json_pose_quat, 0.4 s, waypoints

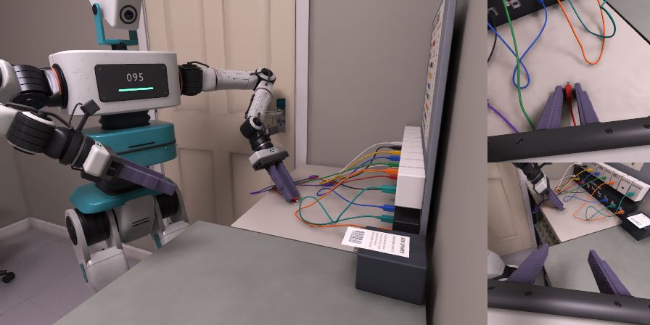R 400 -81 966, 18 82 -54, 98 -21 0, 80. L 430 333 820, 64 2 -76, 3 -100 0, 25. Base. Camera 1013 -391 1193, -71 64 -27, 68 73 -4
{"right": {"position": [0.400, -0.081, 0.966], "rotation": [0.300, -0.682, -0.552, -0.374], "gripper": 0.080}, "left": {"position": [0.430, 0.333, 0.820], "rotation": [0.005, -0.939, -0.014, -0.343], "gripper": 0.025}, "base": [0.000, 0.000, 0.000]}

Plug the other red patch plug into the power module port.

{"left": {"rotation": [0.004, -0.939, -0.013, -0.344], "gripper": 0.000}, "base": [0.000, 0.000, -0.001]}
